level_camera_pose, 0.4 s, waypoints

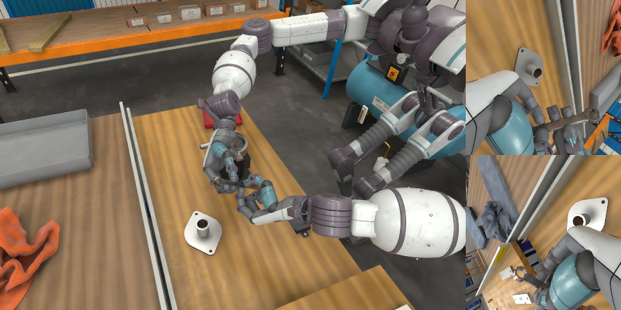R 1 587 528, 41 -5 -91, -45 86 -25, 10, tips 21 42 153, 29 72 154, 6 73 154. L 37 608 536, -57 -11 81, 39 -91 15, 2, tips 24 -42 133, 27 -72 136, 9 -56 79. Base. Camera 1528, 1 68 73, 100 -2 0
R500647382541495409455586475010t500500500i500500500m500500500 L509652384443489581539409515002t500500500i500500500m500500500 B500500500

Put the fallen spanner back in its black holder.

R500647382542496409455586475000t501516495i500489496m500494498 L510652384442489581539409516011t500507500i499491499m500501504
